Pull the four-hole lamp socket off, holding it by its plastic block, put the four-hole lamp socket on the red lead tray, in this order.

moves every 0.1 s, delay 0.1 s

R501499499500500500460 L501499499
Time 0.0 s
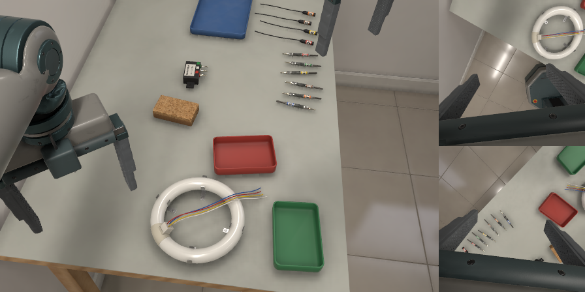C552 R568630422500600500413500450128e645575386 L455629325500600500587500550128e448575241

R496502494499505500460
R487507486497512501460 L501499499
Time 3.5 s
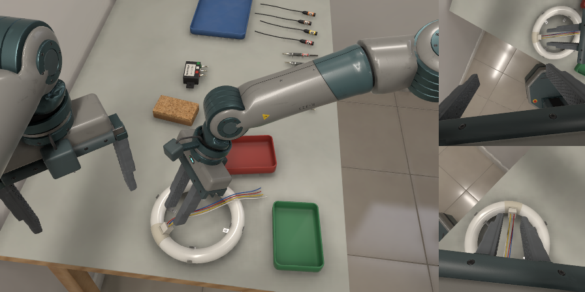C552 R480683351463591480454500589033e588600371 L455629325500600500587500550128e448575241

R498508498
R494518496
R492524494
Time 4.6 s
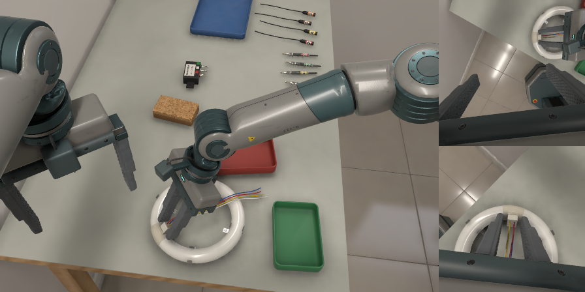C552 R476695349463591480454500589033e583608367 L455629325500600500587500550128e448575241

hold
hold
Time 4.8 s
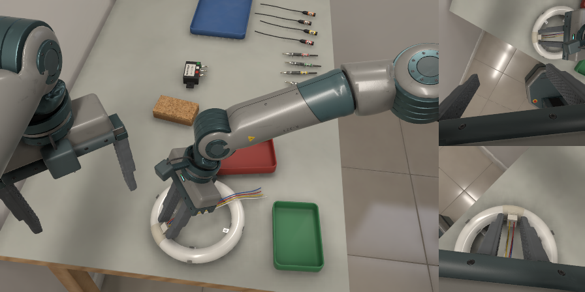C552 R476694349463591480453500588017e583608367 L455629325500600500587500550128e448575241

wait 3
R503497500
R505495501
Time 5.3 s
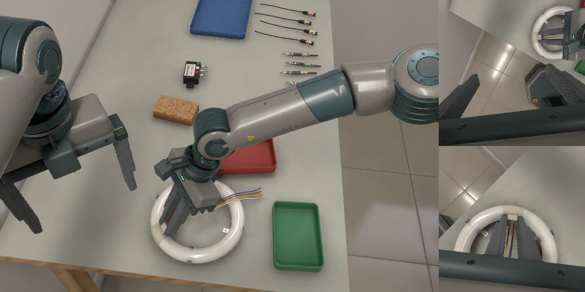C552 R476694349463591480453500588018e583608367 L455629325500600500587500550128e448575241

R507493502
R509490503
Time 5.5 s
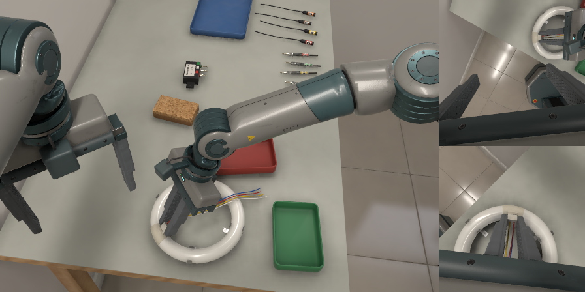C552 R476694349463591480453500588018e583608368 L454629325500600500587500550128e448575241

R511487505
R513485506
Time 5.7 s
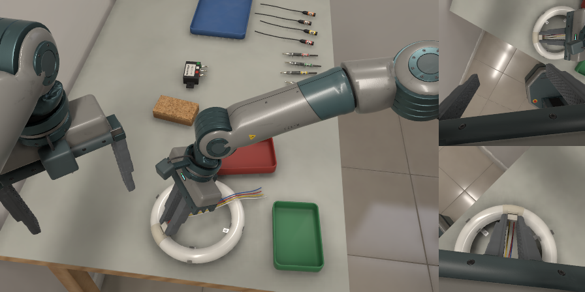C552 R477693350463591480453500588018e585607369 L454629325500600500587500550128e448575241

R514484506
R513488505
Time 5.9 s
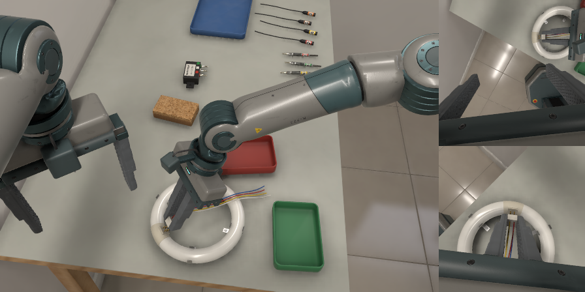C552 R480690351463591480453500588018e587605370 L455628325500600500587500550128e449575242

R508491503500500500500
L500500499
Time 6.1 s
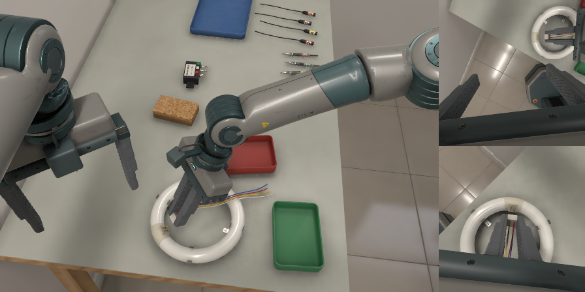C552 R481688352463591480453500588018e589603371 L455629325500600500587500550128e449575242

hold
hold
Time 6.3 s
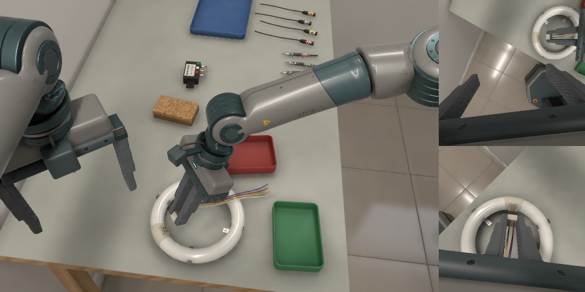C552 R481688352463591480453500588018e589603371 L454629325500600500587500550128e448575241

L502498500
R503498502
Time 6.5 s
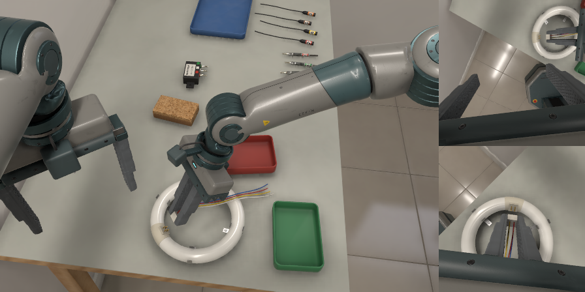C552 R481688352463591480453500588018e589603371 L455629325500600500587500550128e448575241

R507493508500503500500
R513487517500506500500
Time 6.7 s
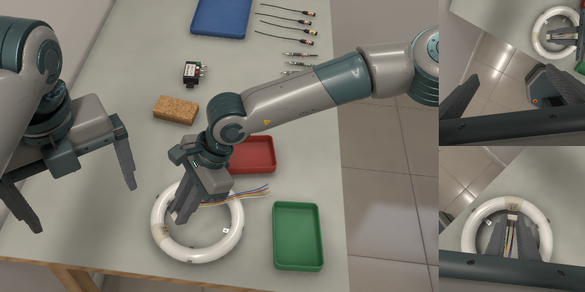C552 R482688353463591481454500589018e589602372 L455629325500600500587500550128e448575242

R521483530500508500500
R528484539500508500500
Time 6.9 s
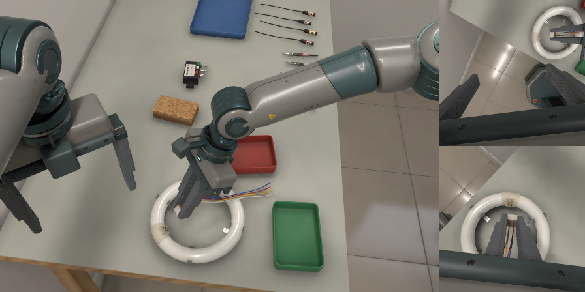C552 R485685358462591483459500591018e593600374 L454629325500600500587500550128e448575242

R532488545500508500500e531492518
R534493547500508500500e531493517
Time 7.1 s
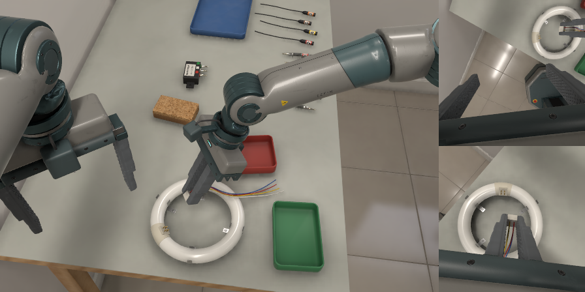C552 R490683366461591485463500593018e599598378 L455629325500600500587500550128e448575242

R534496548500508500500
R534499548500508500500
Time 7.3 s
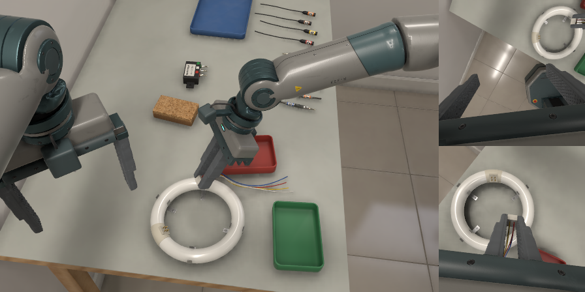C552 R496682374460591487468500595018e606596381 L455629325500600500587500550128e448575241

R534500549500508500500
R533503548500508500500
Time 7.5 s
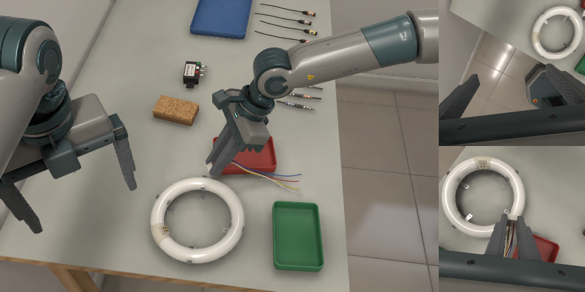C552 R502682383459591488473500596018e612596384 L455629325500600500587500550128e448575241

R531509544500508499500
R527515537500508499500
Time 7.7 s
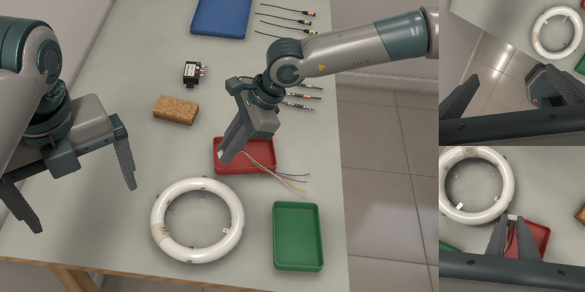C552 R508683392459591490478500597018e617598386 L455629325500600500587500550128e448575241

R520519528501508500500
R514519519501508500500
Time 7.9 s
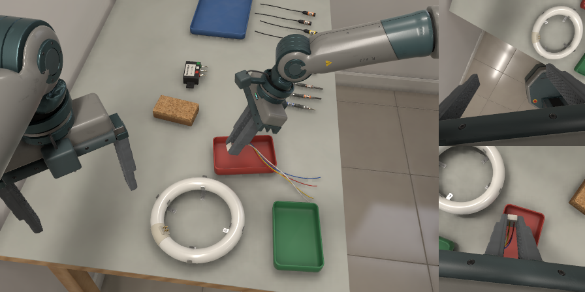C552 R512687397459591492483500598018e620600387 L455629325500600500587500550128e448575241

R508513510
R504506503500503500500
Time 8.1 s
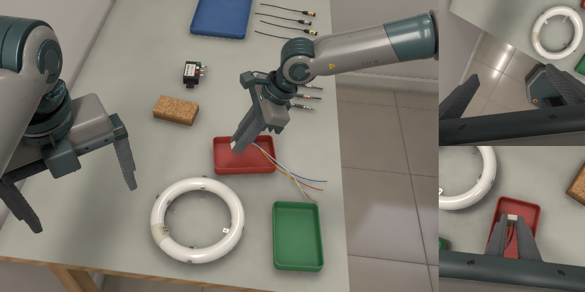C552 R513690400459591494487500599018e621601387 L455629325500600500587500550128e448575241

hold
hold
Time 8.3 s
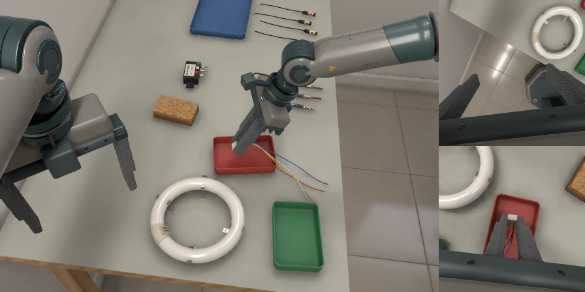C552 R513690400459591495488500599018e621601388 L455629325500600500587500550128e448575241

hold
R501508501
R501517502
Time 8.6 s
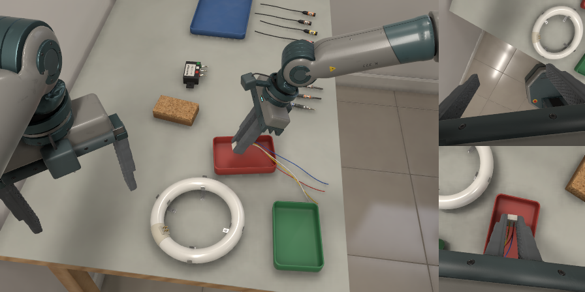C552 R513690400458591495488500599018e621602388 L455629325500600500587500550128e448575241

R501523502
R501521503
